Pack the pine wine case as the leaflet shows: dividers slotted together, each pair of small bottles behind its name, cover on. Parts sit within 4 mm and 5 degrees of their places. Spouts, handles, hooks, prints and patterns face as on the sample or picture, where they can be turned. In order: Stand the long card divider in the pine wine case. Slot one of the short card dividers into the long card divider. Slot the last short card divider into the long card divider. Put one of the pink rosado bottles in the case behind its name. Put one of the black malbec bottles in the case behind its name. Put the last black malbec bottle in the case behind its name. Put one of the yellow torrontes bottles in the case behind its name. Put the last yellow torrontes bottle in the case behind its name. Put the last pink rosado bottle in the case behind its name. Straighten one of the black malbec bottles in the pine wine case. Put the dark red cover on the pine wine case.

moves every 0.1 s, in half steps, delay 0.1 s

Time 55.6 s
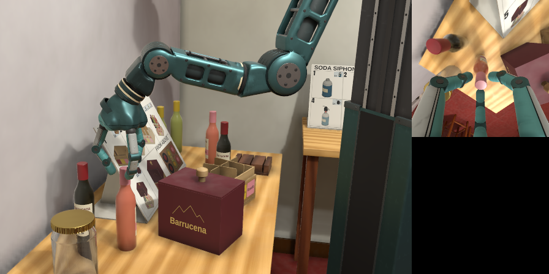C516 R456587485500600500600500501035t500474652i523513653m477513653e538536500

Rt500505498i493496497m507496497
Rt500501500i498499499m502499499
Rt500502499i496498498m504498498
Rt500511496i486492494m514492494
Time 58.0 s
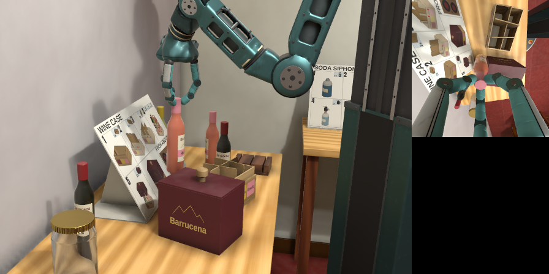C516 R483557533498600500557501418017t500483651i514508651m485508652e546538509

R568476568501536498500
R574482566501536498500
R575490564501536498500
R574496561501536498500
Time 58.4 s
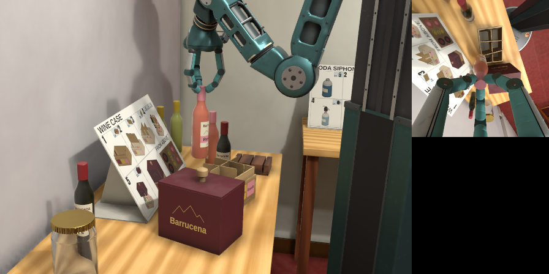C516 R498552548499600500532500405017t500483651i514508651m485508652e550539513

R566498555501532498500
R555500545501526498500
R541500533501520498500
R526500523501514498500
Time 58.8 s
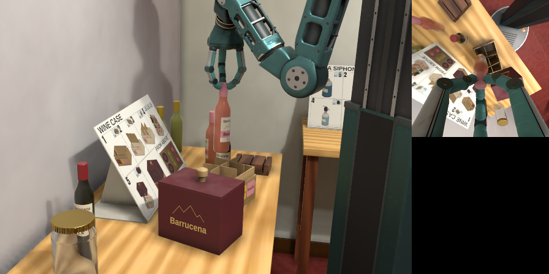C516 R512552559499600500509500400017t500483651i514508651m485508652e554539515

R512500511
hold
hold
R500498500
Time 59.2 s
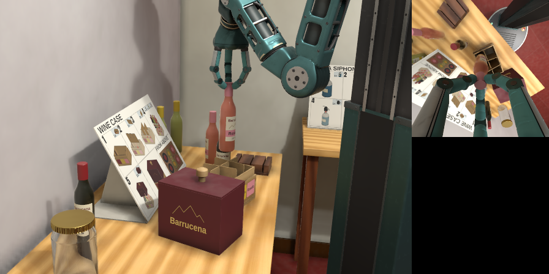C516 R514553561500600500505500400017t500483651i514508651m485508652e555540515

hold
hold
R501508498
R501518498501502503500
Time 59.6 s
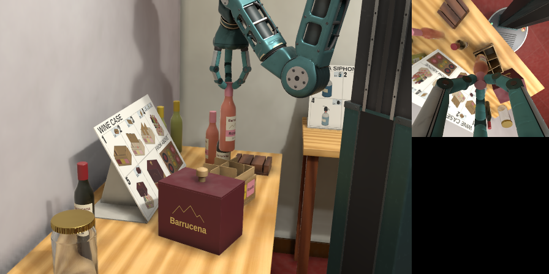C516 R514553561500600501505501400017t500483651i514508651m485508652e555540515

R501530498
R501542498
R501550498
R500554500
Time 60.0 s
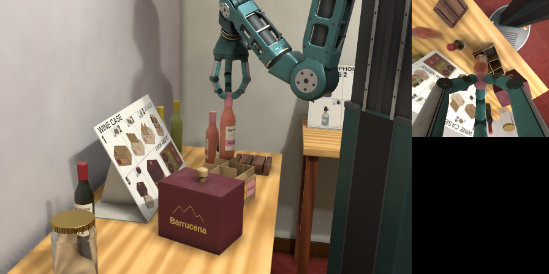C516 R514561561499600501504501400017t500483651i514508651m485508652e559540512

R499562497
R497568496502502501500
R499566497
R502558501500502500500
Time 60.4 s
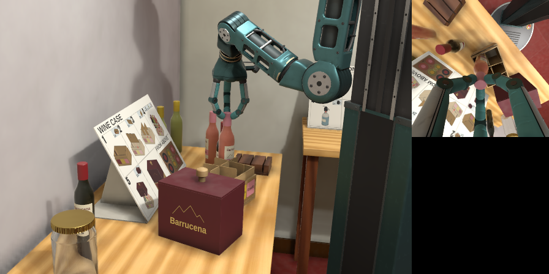C516 R514575561499600501504501400017t500484651i514508651m485508652e565541508

R502542501
R502526501
R500512500
R500502500
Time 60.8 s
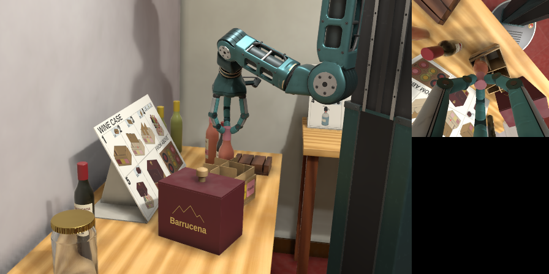C516 R514584561499600501503501400017t500484651i514508651m485508652e568541506

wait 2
R500500500t500515493i480489488m521489488
Rt500505498i493496497m507496497
Rt500499500i501500500m499500500
Rt500499500
Rt500498500i501501500m499501500
Rt500498500i502501500m499501500
Rt500498499m498501499
hold
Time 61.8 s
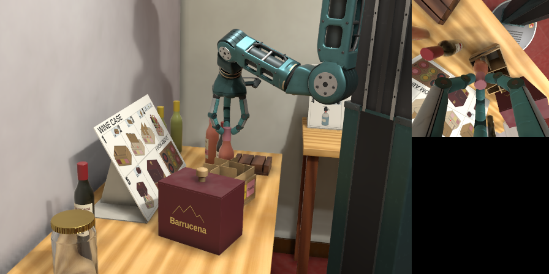C516 R514584561499600501503501400024t500480652i517510652m483510652e568541506

hold
Rt500499501i501501500m498501501
R500498500t500498501i502501500
R500490500
R500480500500502500500
R499466502500504500500
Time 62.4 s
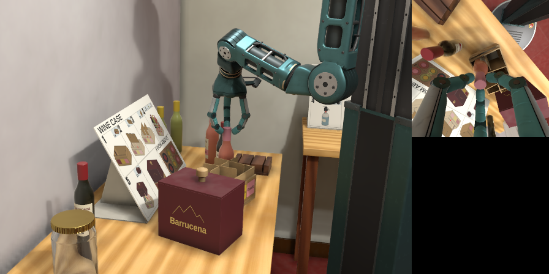C516 R514583561499600501503501400028t500478652i519511652m480511652e568541506

R500456504500506500500t500499500
R500462513500510500500
R499474527498514499500
R500492547498520499500
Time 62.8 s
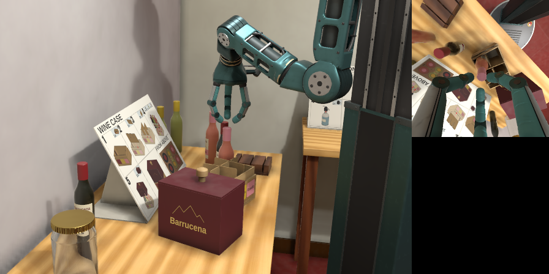C516 R514575562499600501498501400029t500477652i520511652m480511652e565541508

R500508565500524500500
R498518576500526500500
R498520578500526500500
R499518567501522498500
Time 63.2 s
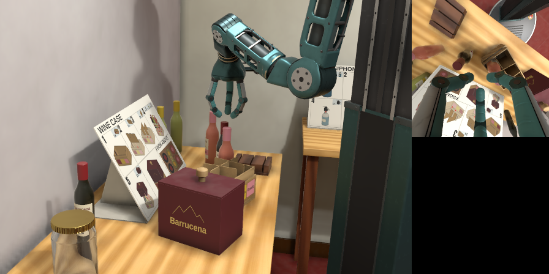C516 R514576575499600500481500402029t500477652i520511652m480511652e557540516

R500516552501518498500
R500510534500512500500
R501506519502506501500
R501502507
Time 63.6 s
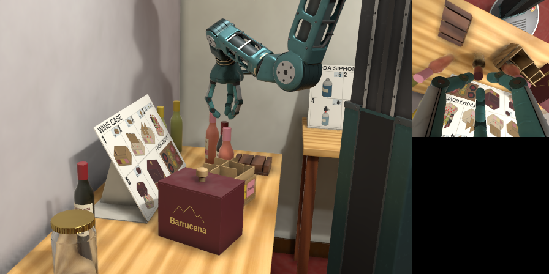C516 R514579587500600499467500406029t500477652i520511652m480511652e552538524

R499500502
hold
hold
hold
R501512498498502499500t500498500i502501500m498501500
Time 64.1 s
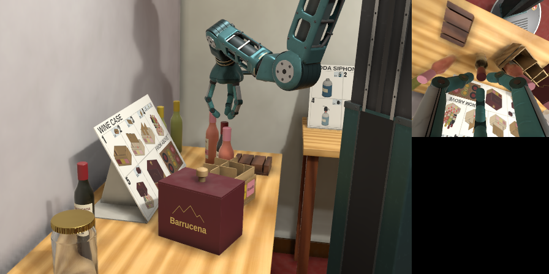C516 R514579588500600501466500406029t500477652i520511652m480511652e551537524

R501524498
R501532498m498501500
R498532499
R498522499
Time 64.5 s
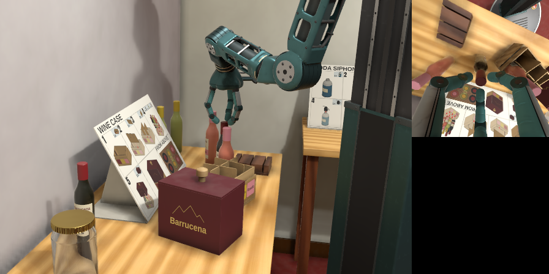C516 R514585588500600500466500406033t500475652i521512652m479512652e552538524

hold
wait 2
Rt500505500i496498500m505497500
Rt500510500i491495500m509495500
Rt500504499i494497498m507496498
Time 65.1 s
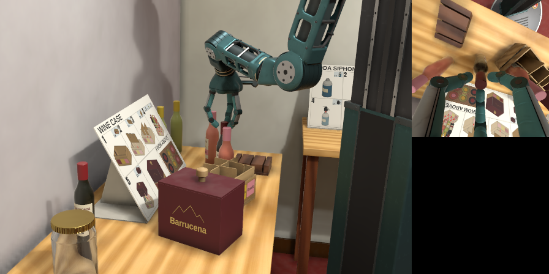C516 R514587588500600500466500406032t500475652i521512652m479512653e552538523

Rt500501500i499500500m501499500
Rt500502499i497498498m504498498
Rt500511496i487492494m514492493
Rt500519491i477487487m523487486
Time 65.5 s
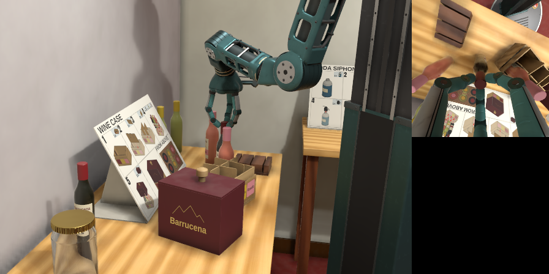C516 R514587588500600500466500406021t500481652i517510652m484509652e552538523

Rt500521489i474485483m526485482
R500494500500498500500
R500482500500494500500m525486483
R497466496500490500500i476486484
R490452488500484500500
